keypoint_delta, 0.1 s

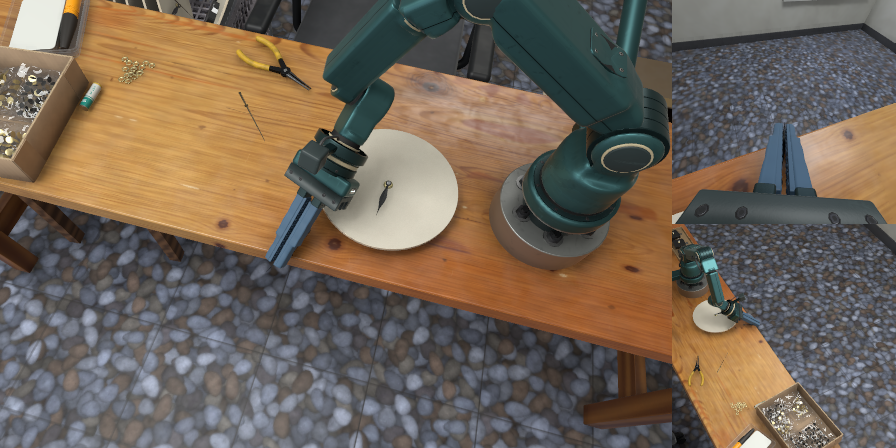R -54 560 239, -47 65 -60, -78 0 62, 4. Camera 1293, 3 89 46, 100 -4 0

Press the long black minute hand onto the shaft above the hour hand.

R501480499503500498496500503
